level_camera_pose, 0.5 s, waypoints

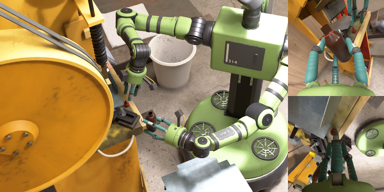R -158 1510 1264, -25 96 -11, 7 13 99, 33. L -83 1498 1103, -85 0 52, 52 4 85, 57. Camera 1570, -5 77 64, 100 7 0
R460878566475596489507513599033 L479875526415500552552504585057

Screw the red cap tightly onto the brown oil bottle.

R456888564481598491508510599033 L479874526415500552552503585048
